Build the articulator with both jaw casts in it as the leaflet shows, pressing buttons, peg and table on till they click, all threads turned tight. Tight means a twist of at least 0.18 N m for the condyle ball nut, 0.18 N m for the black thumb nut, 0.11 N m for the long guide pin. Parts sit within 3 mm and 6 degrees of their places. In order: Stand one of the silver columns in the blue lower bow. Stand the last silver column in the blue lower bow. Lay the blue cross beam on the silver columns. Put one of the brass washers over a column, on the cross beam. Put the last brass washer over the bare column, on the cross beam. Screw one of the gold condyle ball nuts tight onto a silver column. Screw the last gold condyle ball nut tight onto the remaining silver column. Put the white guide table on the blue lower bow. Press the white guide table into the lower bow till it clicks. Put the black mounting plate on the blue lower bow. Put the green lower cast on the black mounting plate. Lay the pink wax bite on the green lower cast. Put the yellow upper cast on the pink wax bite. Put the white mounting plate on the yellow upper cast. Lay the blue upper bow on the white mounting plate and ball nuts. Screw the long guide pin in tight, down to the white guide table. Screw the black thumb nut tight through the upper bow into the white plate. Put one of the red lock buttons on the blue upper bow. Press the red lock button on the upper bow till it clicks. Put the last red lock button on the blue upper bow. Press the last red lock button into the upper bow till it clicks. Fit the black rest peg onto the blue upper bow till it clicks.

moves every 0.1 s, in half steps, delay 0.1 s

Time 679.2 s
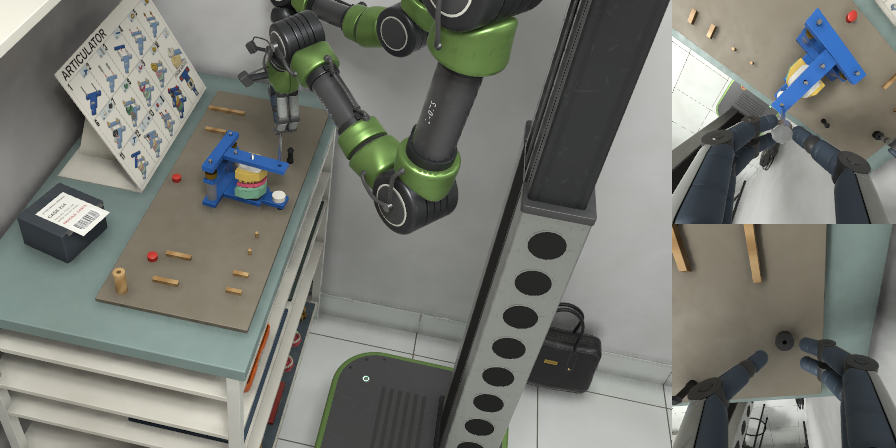C544 R488761633500600500520500598034t500474646i512525647m488525646e553688592 L492723552500600500464500593014t500516645i512485646m488485646e547694470

L501524496
L501528496
L502538498
L502548498
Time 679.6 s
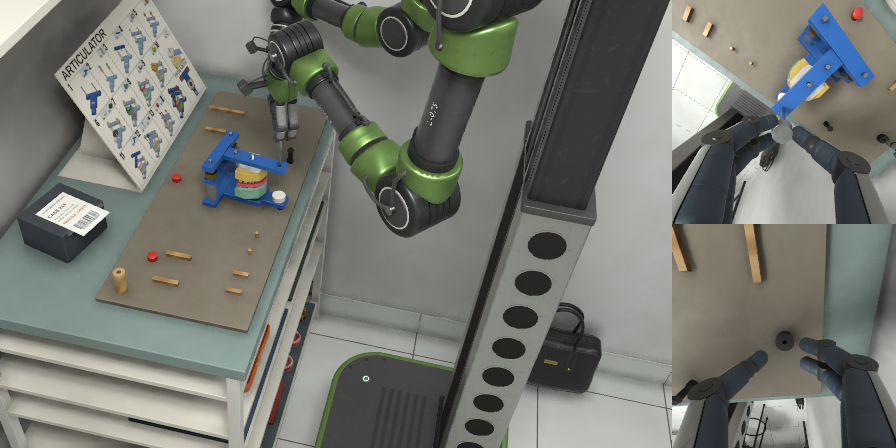C544 R488761633500600500520500598034t500474646i512525647m488525646e553688592 L492728552500600500464500593014t500516645i512485646m488485646e548694468

L502556498
L504560497
L504560497
L504558497
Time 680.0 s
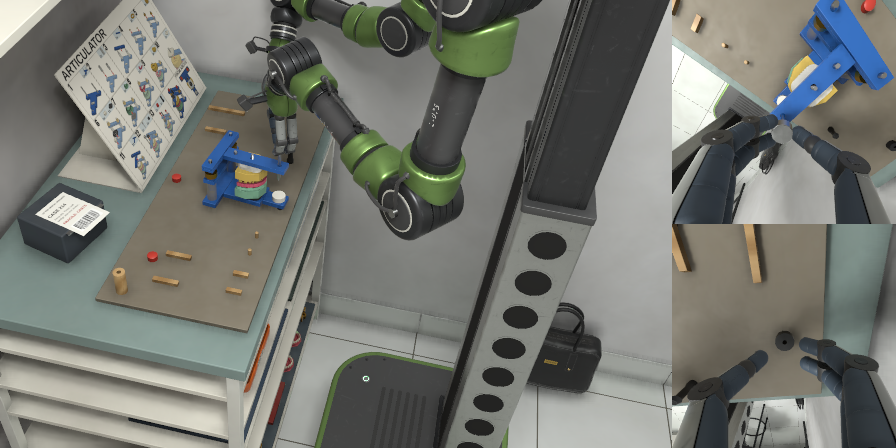C544 R488761633500600500520500598034t500474646i512525647m488525646e553688592 L492736552501600500465500593014t500516645i512485646m488485646e549694467

L502546498
L501534496
hold
L502508498m500511496
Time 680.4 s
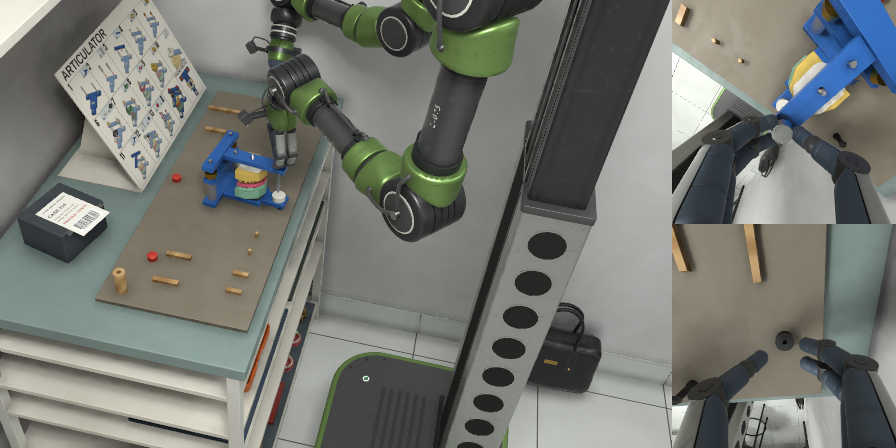C544 R488761633500600500520500598034t500474646i512525647m488525646e553688592 L492744552500600500465500594014t500516645i512485646m488485646e550694466

L502502498
hold
hold
L502500498500544500500i500508498m500510496
L502500498500588500500
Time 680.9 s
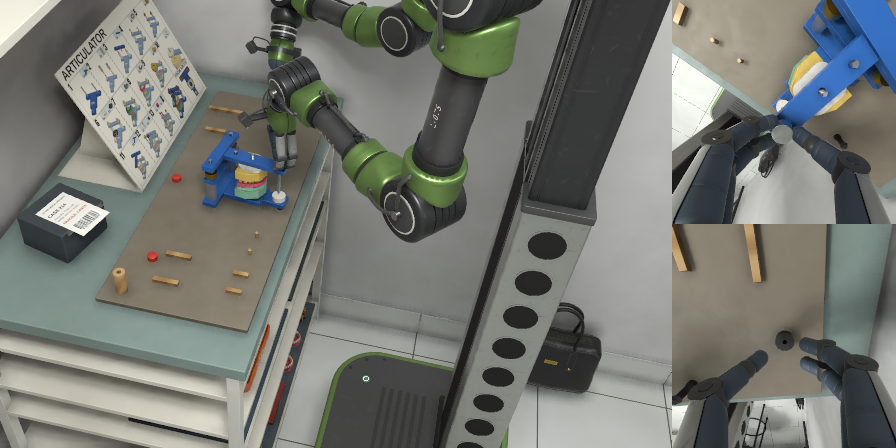C544 R488761633500600500520500598034t500474646i512525647m488525646e553688592 L492744552500600500465500594014t500516645i512485646m488485646e550694466

L502500500500626500500t500490496i500507498m500509496
L502500500502642500500
L502500500502648498500m500509497
L502500500502650498500t500491497
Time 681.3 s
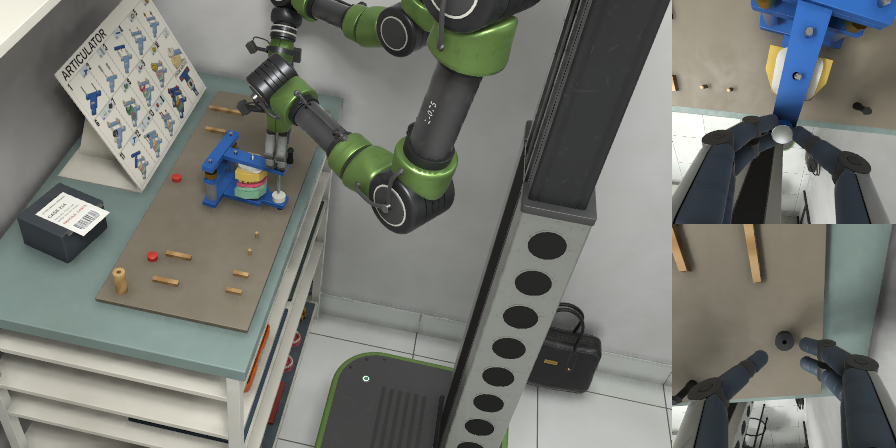C544 R488761633500600500520500598034t500474646i512525647m488525646e553688592 L492745552500600499528501596014t500516645i512485646m488485646e546693470

L502500502502650498500
L502500502502642498500t500493498i500505499m500507498
L502498500502608498500t500498499i500502499m500502499
L502500500500560498500t500501500i500499500m500499500
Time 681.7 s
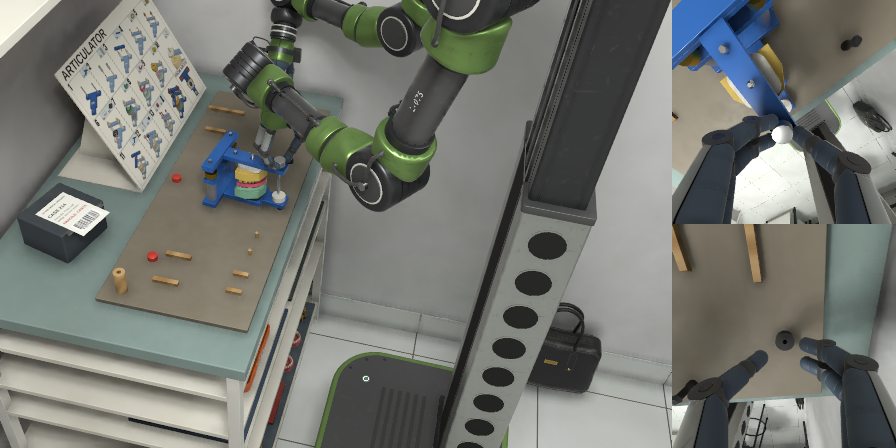C544 R488761633500600500520500598034t500474646i512525647m488525646e553688592 L492745552499600499588501547014t500517645i512485647m488485646e537691479

L502500498500488498500t500502500i500498500m500498500
R502498498 L502500498500424500500t500502500i500497500m500497500
L502498498500380500500
L502498498500362500500
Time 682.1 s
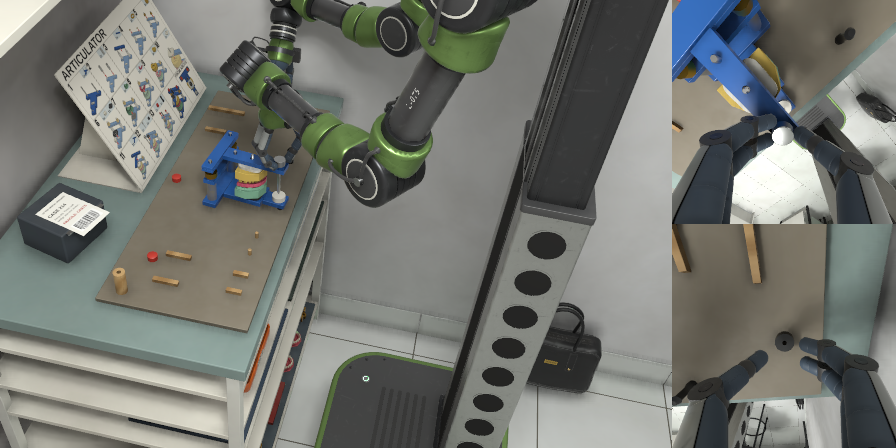C544 R488762633500600500520500598034t500474646i512525647m488525646e553688592 L492745552500600499585501553020t500519645i512483646m488482646e535690481

L502498500502354500500i500498500m500499500
L502498500502352502500
L502498500502352502500
L502496500502360502500t500497500i500504500m500503500
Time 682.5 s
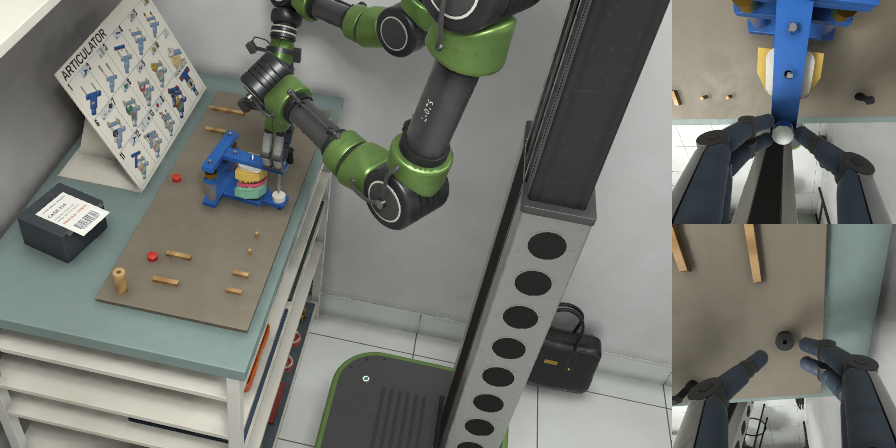C544 R488761633500600500520500598034t500474646i512525647m488525646e553688592 L492745552501600498522502598021t500520645i512481646m488481646e544693472

L500496500504394501500m500504500
L502496500504442501500t500499500
L502498500502514502500t500499499i500501499m500501499
L504500499500576502500t500494498i500503498m500503498
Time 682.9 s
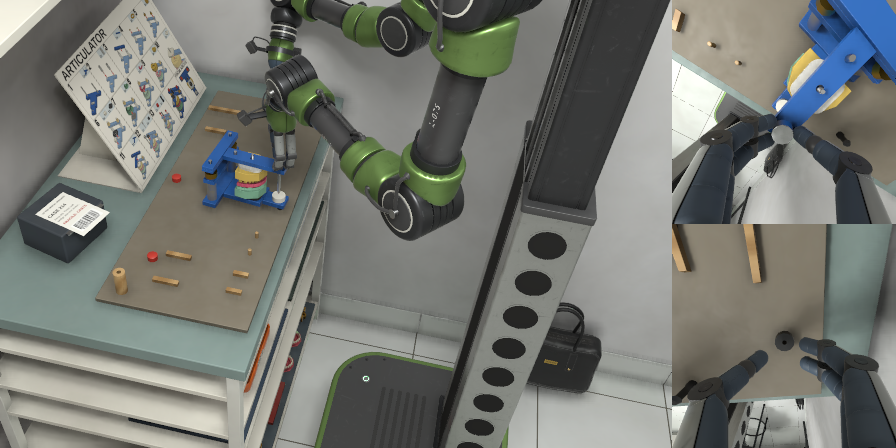C544 R488761633500600500520500598034t500474646i512525647m488525646e553688592 L492745552501600500469501595018t500519645i512484647m488483647e549694467

L504500499500618500500t500490496i500506497m500506497
L504498499502638500500t500491497
L504496499504646499500t500492497i500507498m500506499
L504496499504650499500
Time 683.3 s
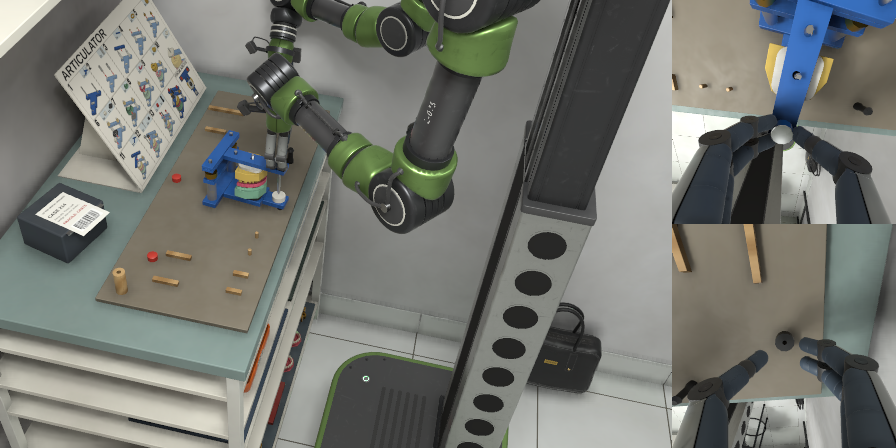C544 R488762633500600500520500598034t500474646i512525647m488525646e553688592 L492745552500600498528502596015t500516644i512484646m488485645e546693470

L504496497502650498500
L504496497502644498500t500494498i500506498m500504498
L504496497502608498500t500498499i500502499m500501499
L502496500500560498500t500501500i500499500m500499500
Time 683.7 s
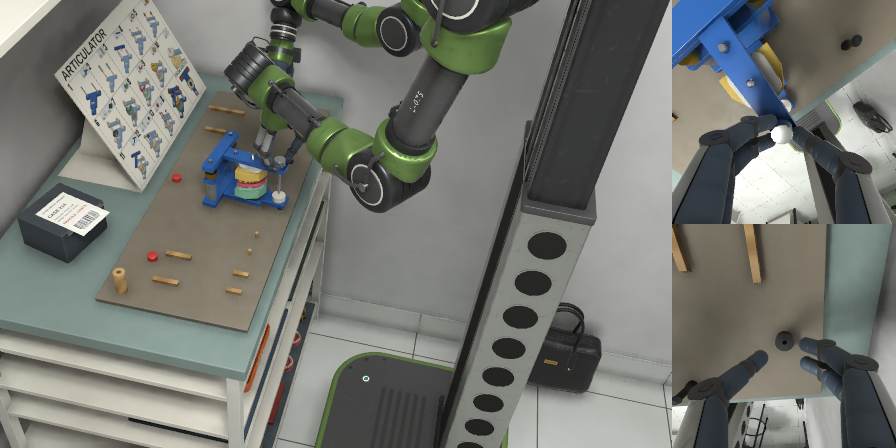C544 R488762633500600500520500598034t500474646i512525647m488525646e553688592 L492745552499600500588501547015t500517644i512484646m488485646e537691479

L502498500500486498500t500502500i500498500m500498500
L502498498500424498500t500501500
L502498498500380500500
L500498498500362500500
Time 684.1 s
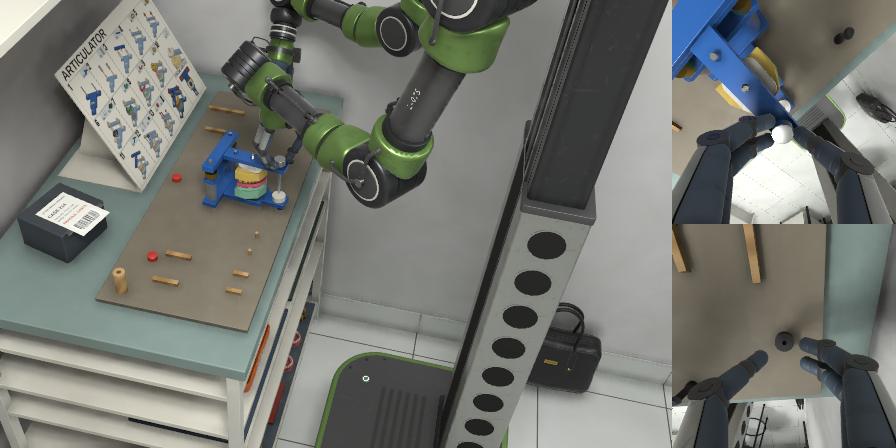C544 R488762633500600500520500598034t500474646i512525647m488525646e553688592 L492745552500600499585500553019t500519644i512482646m488483646e536690480

L500498498500354500500
L500498498502352500500
L500498500502352502500
L500498500504360501500t500502501i500503501m500502501
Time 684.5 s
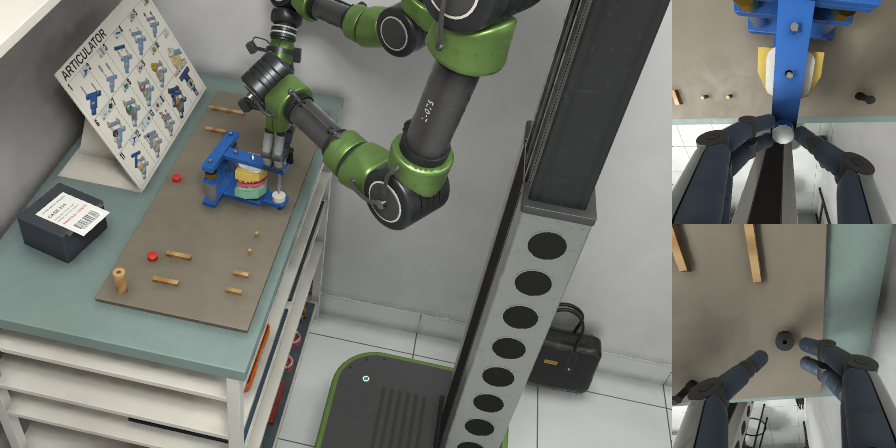C544 R488761633500600500520500598034t500474646i512525647m488525646e553688592 L492745552501600498522502598020t500519644i512482646m488483646e544693472

L500496500505394503500i500504501m500503501
L500496500504442501500t500501501i500499501m500499501
L502498502502514502500t500495499i500502499m500502499
L504500499500576500500t500490497i500505498m500506498
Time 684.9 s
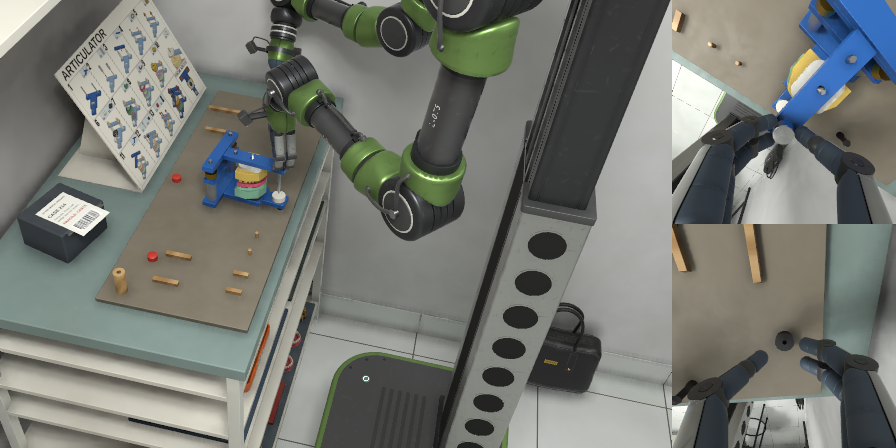C544 R488761633500600500520500598034t500474646i512525647m488525646e553688592 L492744552500600500469500595020t500520645i512483647m488483647e549694467

L504500499500618500500t500489496i500508497m500508497
L504498499502640500500t500493498i500506498m500506498
L504498499504646499500t500493498i500506498m500506498
L504498499504650497500t500492498
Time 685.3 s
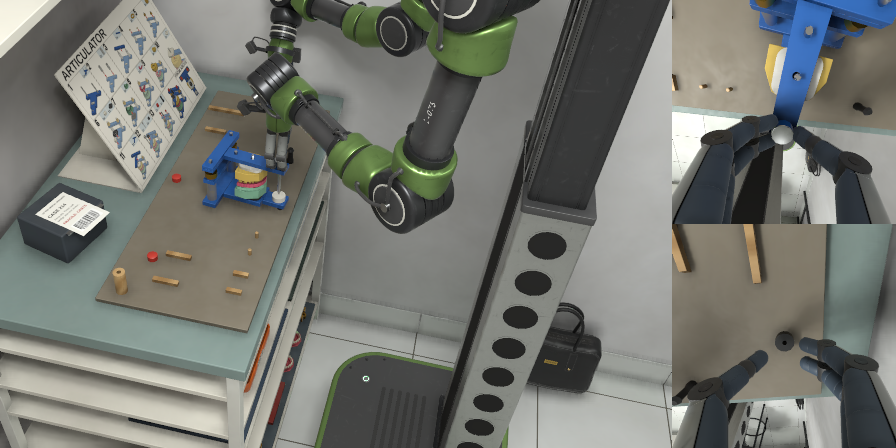C544 R488762633500600500520500598034t500474646i512525647m488525646e553688592 L492745552500600498528502596015t500517645i512485646m488485646e546693470

L504498497502650498500
L504496497502642498500t500494498i500505498m500505498
L504496497502608498500t500498499i500502499m500502499
L504496497502560498500t500501500i500499500m500499500
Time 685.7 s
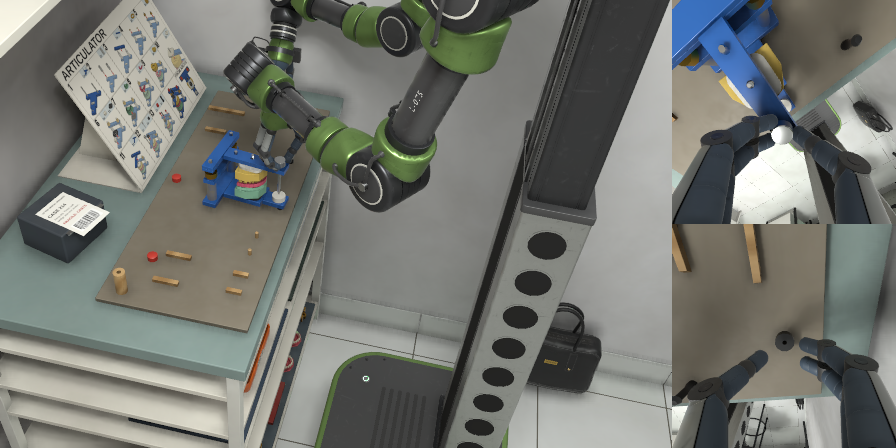C544 R488762633500600500520500598034t500474646i512525647m488525646e553688592 L492745552499600499588501547015t500517645i512485646m488484646e537691479

L502498498500486498500t500503500i500498500m500498500
L502498498500424500500i500498500m500498500
L500498498500380500500
L502498500500360500500
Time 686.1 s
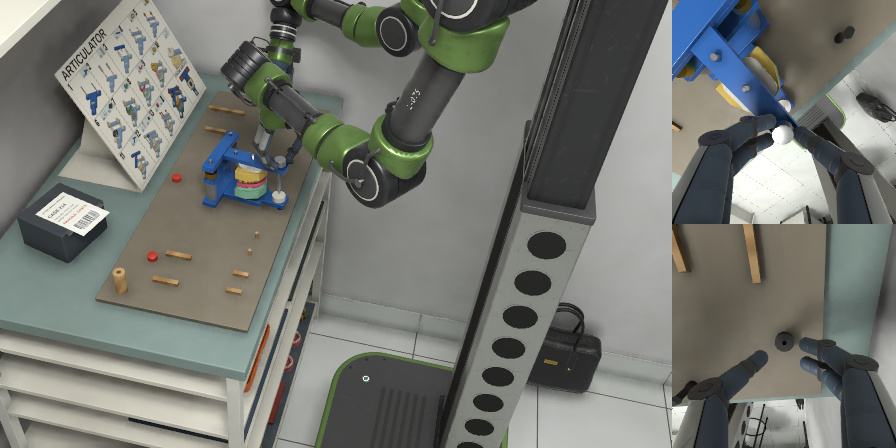C544 R488762633500600500520500598034t500474646i512525647m488525646e553688592 L492745552500600499585500553020t500520645i512483646m488482646e536690480

L500498500502354500500i500498500m500499500
L500498500502352500500m500499500
L500498500502352502500
L500498500502360502500t500497500i500504500m500503500
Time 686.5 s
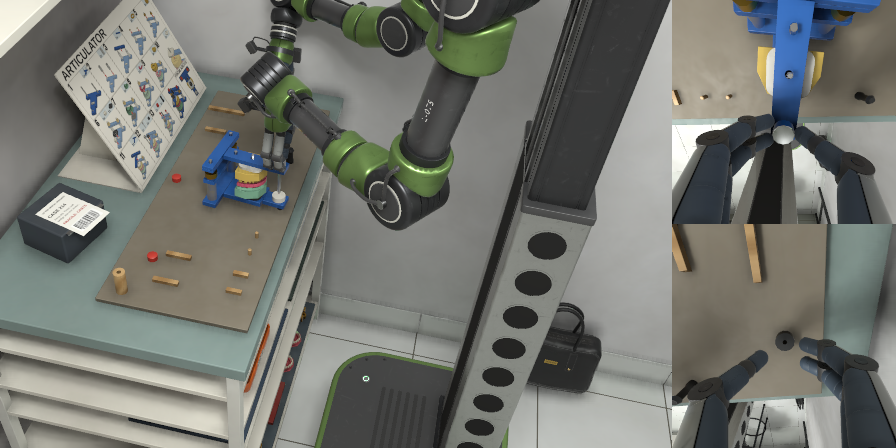C544 R488761633500600500520500598034t500474646i512525647m488525646e553688592 L492745552501600498522501598022t500520645i512481646m488481646e544693472

L500496500505394503500m500504500
L500496500504442501500t500496500
L502498500502514502500t500499500i500500499m500501500
L504500499500576500500t500495498i500503498m500503498
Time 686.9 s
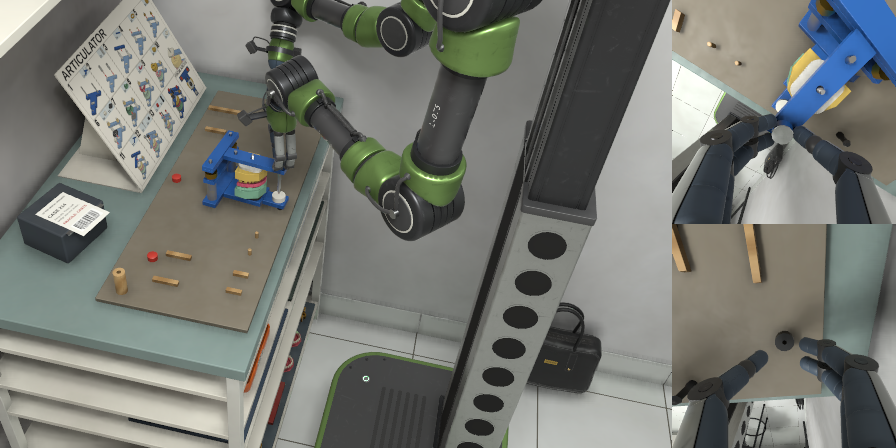C544 R488761633500600500520500598034t500474646i512525647m488525646e553688592 L492745552501600500469500595017t500518645i512484647m488483647e549694467

L504500499500618500500t500492496i500506497m500507497
L504498499502638500500t500491496
L504496499502646500500i500507498m500506498
L504496499504650499500
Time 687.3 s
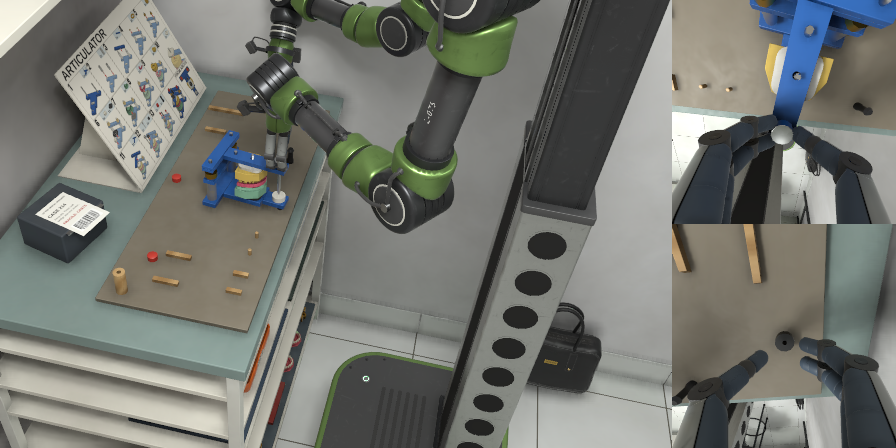C544 R488762633500600500520500598034t500474646i512525647m488525646e553688592 L492745552500600498537502593015t500516644i512484645m488484646e544693472

L504496497504650497500
L504496497502642498500t500494498i500505499m500505499
L504496497502608498500t500498500i500502500m500502500
L502496500500560498500t500501500i500499500m500499500
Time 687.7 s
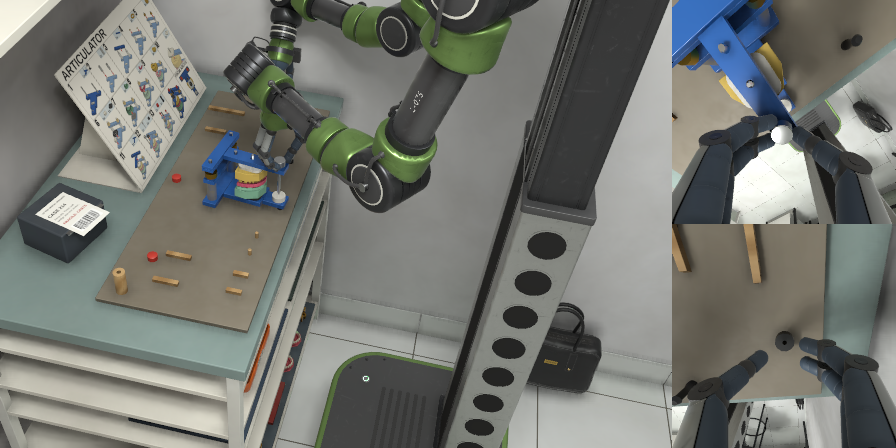C544 R488762633500600500520500598034t500474646i512525647m488525646e553688592 L492745552499600500588501547015t500517644i512484646m488484646e537691479

L502496500500488498500t500501500m500499500
L502498498500424500500
L500498498500380500500
L500498498500360500500
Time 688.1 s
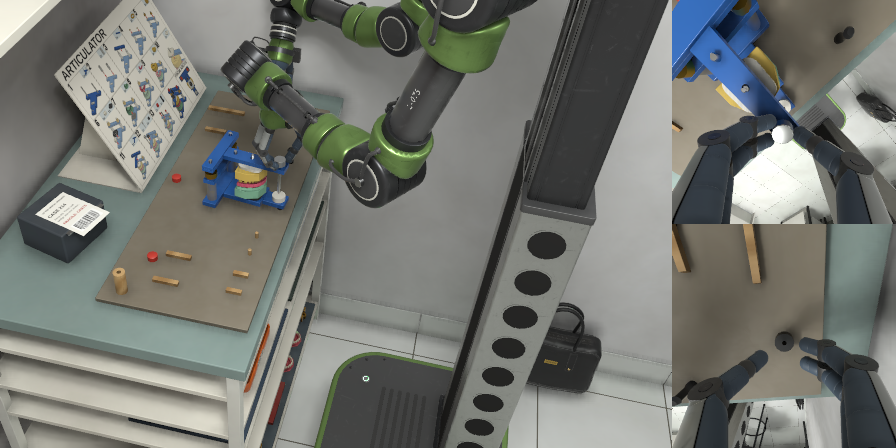C544 R488762633500600500520500598034t500474646i512525647m488525646e553688592 L492745552500600499585501553018t500519645i512483646m488483646e536690480

L500498498502354500500
L500498500502352500500t500499499
L500498500502352502500
L500498500502360502500t500502501i500502501m500503501
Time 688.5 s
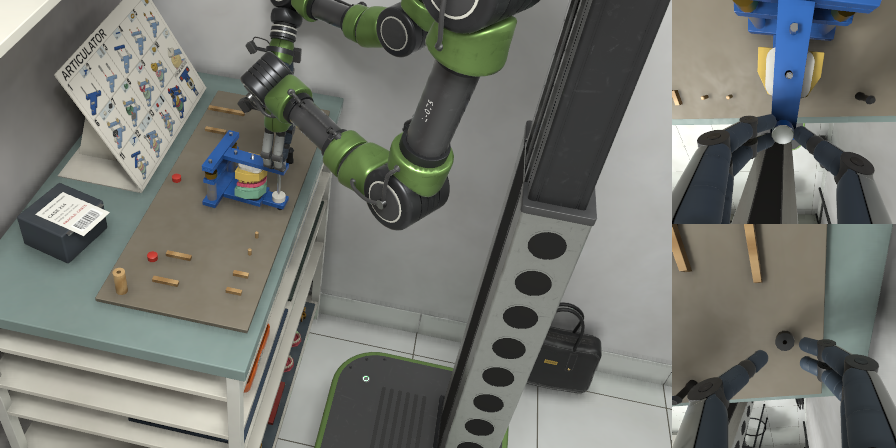C544 R488761633500600500520500598034t500474646i512525647m488525646e553688592 L492745552501600498522502598018t500519644i512483646m488483646e544693472

L500496500505394503500t500500501i500500501m500501500
L500496500505434503500t500495499i500503499m500504499
L502498500504468501500t500490497i500506498m500507497
Lt500494498i500503498m500504498
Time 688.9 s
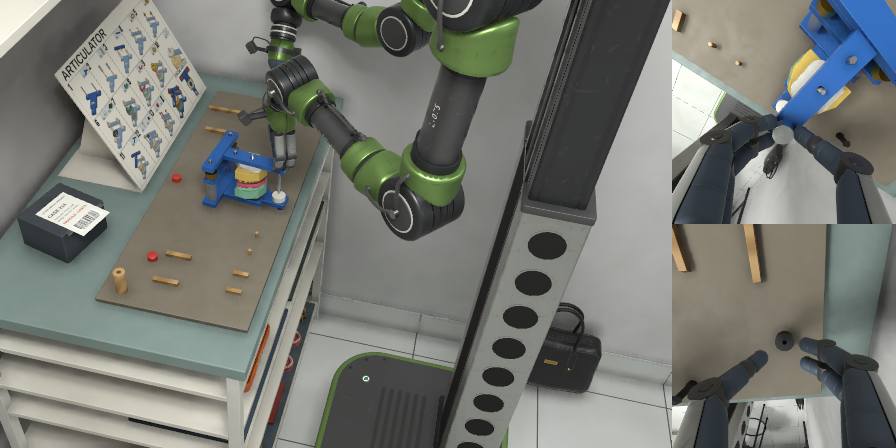C544 R488761633500600500520500598034t500474646i512525647m488525646e553688592 L492745552500600500467500594017t500518645i512484646m488484646e549694467

Lt500495498i500504499m500506498
L502498500
hold
hold
L502498498
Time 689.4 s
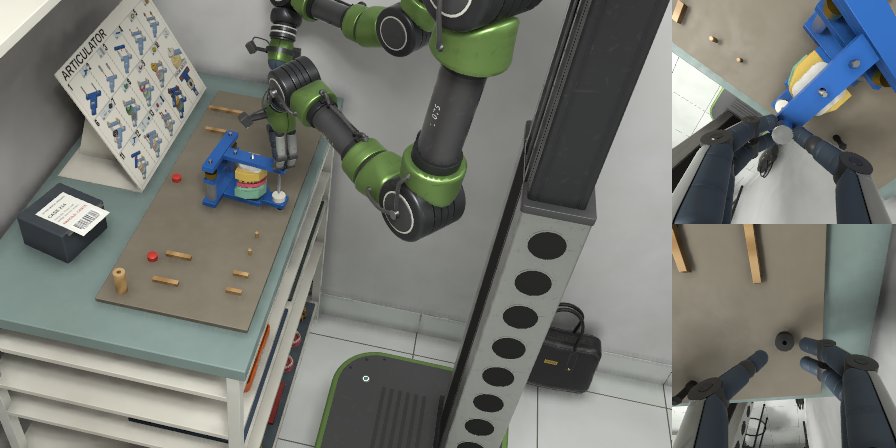C544 R488762633500600500520500598034t500474646i512525647m488525646e553688592 L492745552500600500464500593015t500517644i512485646m488484646e550694466

L502498498500508500500
L502498498500546500500
L504498497500588500500
L504498497500622500500
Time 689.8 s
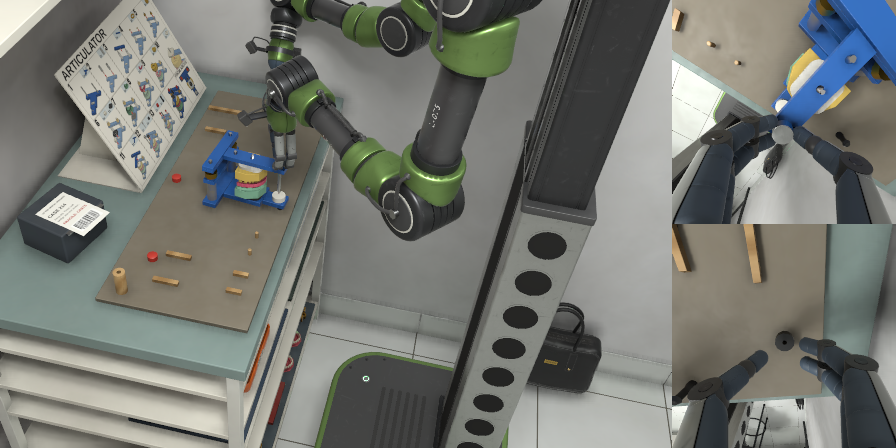C544 R488762633500600500520500598034t500474646i512525647m488525646e553688592 L492745552501600500475501597015t500517644i512485646m488485646e549694467

L504498499502640500500
L504498499502646500500
L504498499502650500500
L506498499502650500500
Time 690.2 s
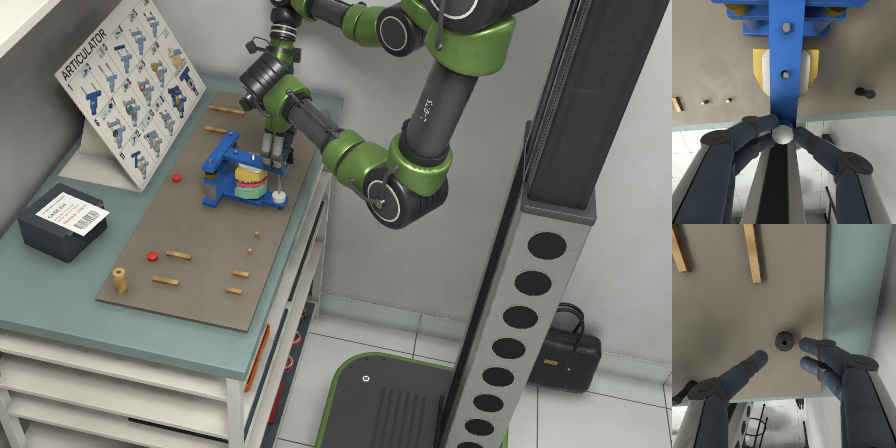C544 R488762633500600500520500598034t500474646i512525647m488525646e553688592 L492745552500600499547501588015t500517644i512485646m488485646e544693472

L506496499502642498500t500496499i500503499m500503499
L504496497502608498500t500499500i500501500m500501500
L504496497501560496500t500501500i500499500m500499500
L502498498500488498500t500502500i500498500m500499500
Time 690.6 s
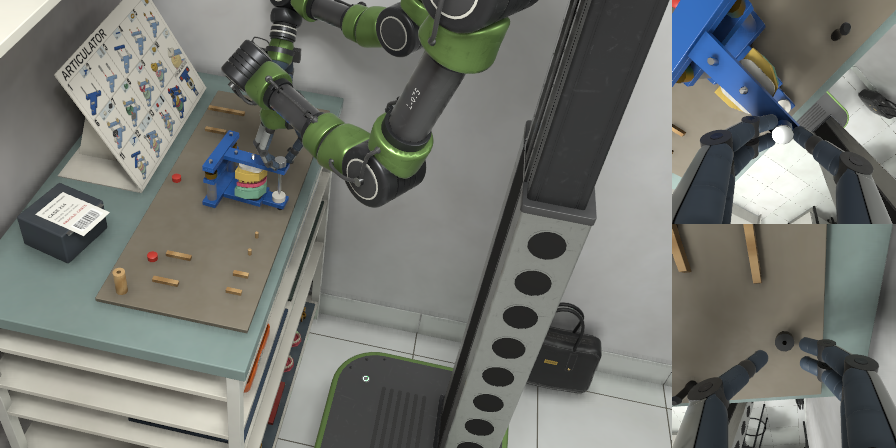C544 R488762633500600500520500598034t500474646i512525647m488525646e553688592 L493745552499600500593501537016t500518645i512485646m488484646e535690481

L502498498500424500500
L502498498500380500500
L502496498500360502500
L500496500502354502500
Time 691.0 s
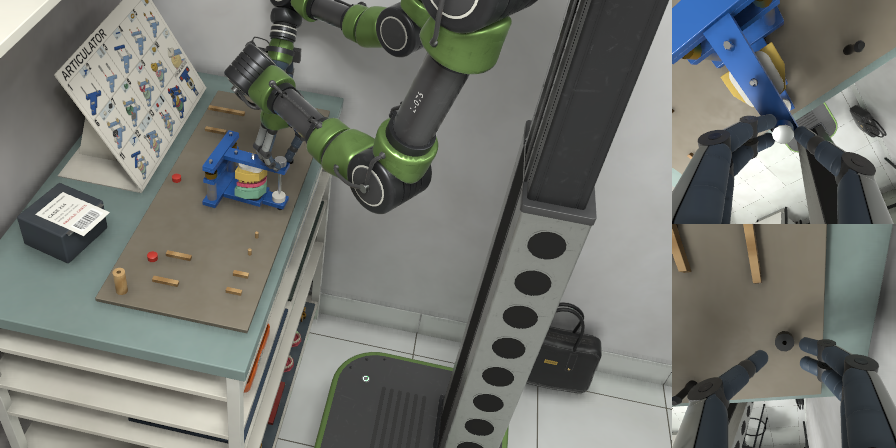C544 R488762633500600500520500598034t500474646i512525647m488525646e553688592 L492745552500600499574501568019t500520645i512483646m488483646e538691478

L500496500502354502500
L500496500504354501500
L500496500504360501500t500498501i500503501m500502501
L500496500504394501500t500497501
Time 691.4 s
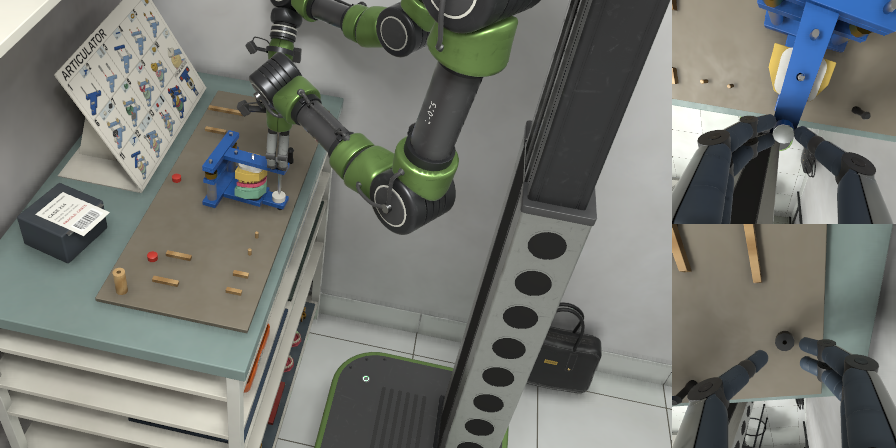C544 R488762633500600500520500598034t500474646i512525647m488525646e553688592 L492745552500600498502502600020t500520645i512483646m488483646e546693470

L500496500504442501500m500502500
L502498500502514502500t500499499i500501499m500503499
L504500497500576500500t500495498i500504498m500506498
L504500497500618500500t500491496i500506497m500509496
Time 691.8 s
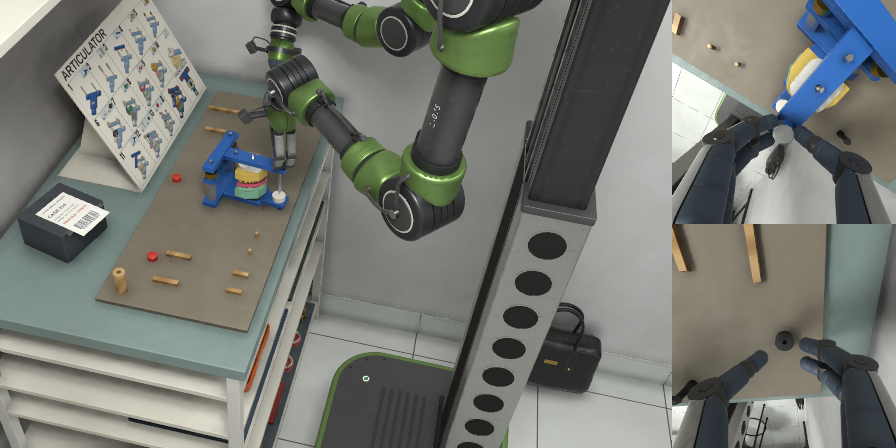C544 R488761633500600500520500598034t500474646i512525647m488525646e553688592 L492744552500600499476501597017t500519645i512485647m488484647e549694467

L504498499502638500500i500506497
L504498499504646499500t500490496i500507497m500508497
L504496499504648499500i500507498
L504496499502650498500
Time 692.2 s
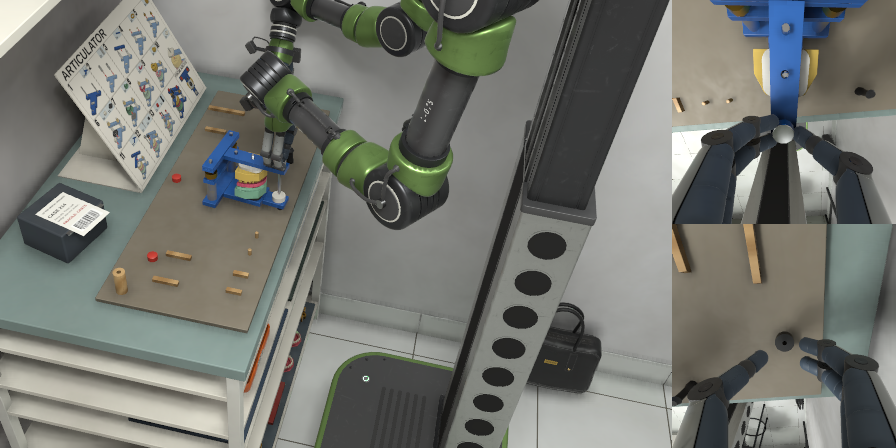C544 R488762633500600500520500598034t500474646i512525647m488525646e553688592 L492745552499600499547501588014t500518644i512486646m488486646e544693472

L505496497502642498500t500493498i500505499m500506498
L504496497502608498500t500498499i500502499m500502499
L504496497502560498500t500501500i500499500m500499500
L504496497500488498500t500502500i500498500m500498500
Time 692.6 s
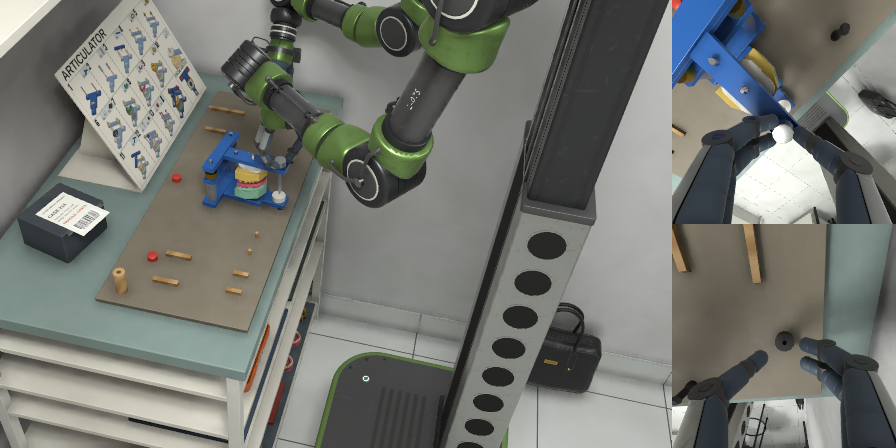C544 R488762633500600500520500598034t500474646i512525647m488525646e553688592 L492745552499600500593500536016t500518645i512485646m488485646e536690481

L502498498500424500500t500502500
L502498498500380500500
L500498500500360500500
L500498500502354500500
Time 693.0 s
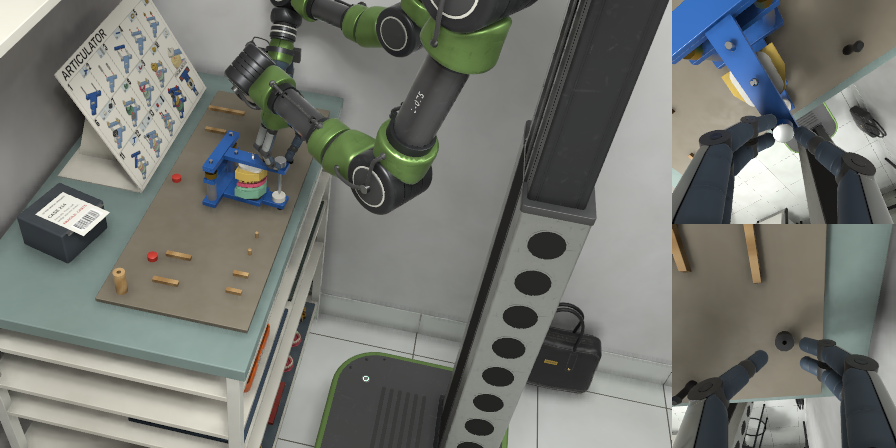C544 R488762633500600500520500598034t500474646i512525647m488525646e553688592 L492744552499600499574501567020t500520645i512483646m488483646e538691478

L500498500502352500500
L500498500502352502500
L500498500502360502500t500498501i500502500m500502500
L500496500504394501500t500497500
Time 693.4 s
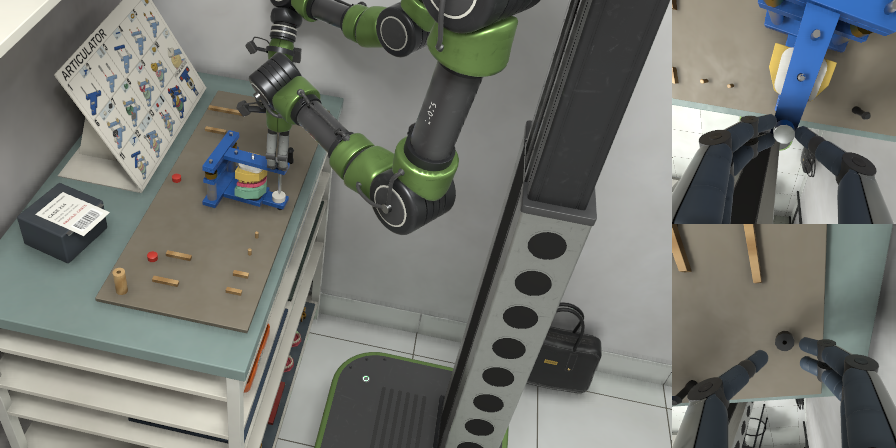C544 R488762633500600500520500598034t500474646i512525647m488525646e553688592 L492745552500600498502502600020t500521645i512484646m488483646e546693470

L500496500504442501500t500496500
L502496500502514502500t500499500
L504500499500576502500t500496498i500503499m500505498
L504500499500618500500t500494497i500505498m500507497
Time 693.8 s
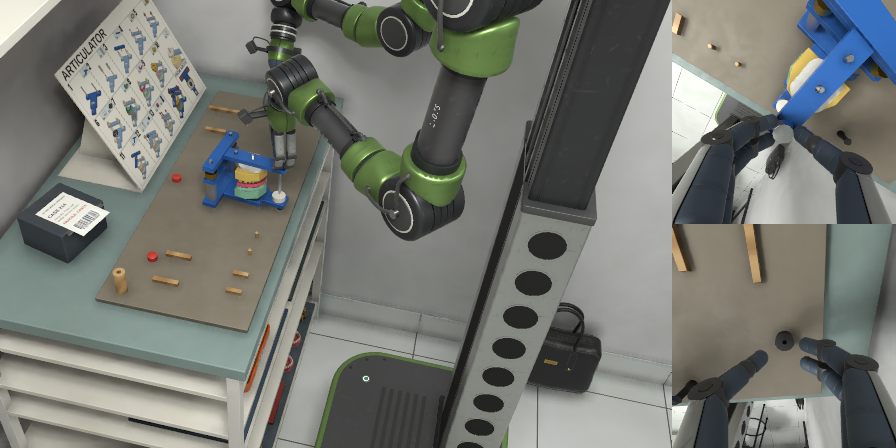C544 R488761633500600500520500598034t500474646i512525647m488525646e553688592 L492744552500600499476501597017t500519645i512485646m488484647e549694467

L504498499502638500500m500506498
L504496499504646497500t500493498i500505498
L504496499504650497500i500505499
L504496497504650497500t500494499
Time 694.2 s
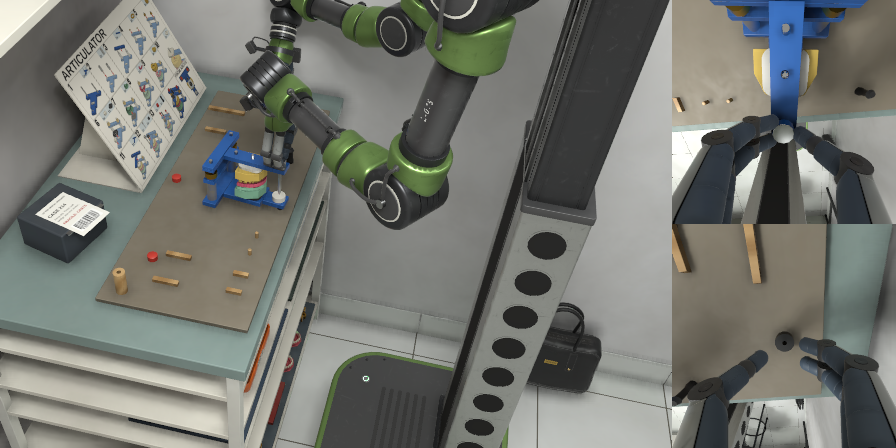C544 R488762633500600500520500598034t500474646i512525647m488525646e553688592 L492745552499600499547501588015t500518644i512486646m488485646e544693472

L505496497502642498500t500496499i500504499m500504499
L504496497502608498500t500499499i500501499m500502499
L504496497502560498500t500501500i500499500m500499500
L504498497500486500500t500502500i500498500m500498500
